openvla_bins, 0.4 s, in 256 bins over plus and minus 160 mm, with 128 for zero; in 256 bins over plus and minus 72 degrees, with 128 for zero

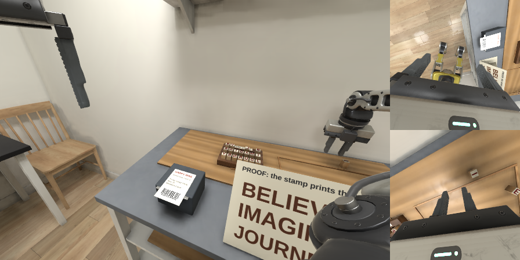R 544 81 548, 9 82 56, 83 24 -49, 32. L -192 -25 144, 0 90 43, 78 -27 56, 110. Base. Camera 395, 0 -90 -43

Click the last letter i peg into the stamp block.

171 134 124 127 111 120 74 128 128 128 128 128 128 255 128 128 128
